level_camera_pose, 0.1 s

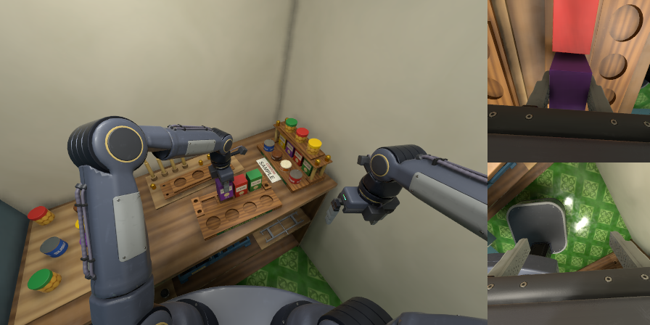R 292 494 253, 0 100 0, 100 0 -1, 110. L -78 617 464, 0 100 0, 43 0 -90, 43. Base. Head 1 46. Camera 726, 0 73 69, 100 0 0
R573623313500600500600500499110 L480654366500600500543500410043 B500500500 E500500

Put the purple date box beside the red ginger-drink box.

L480657366500600500542500409033
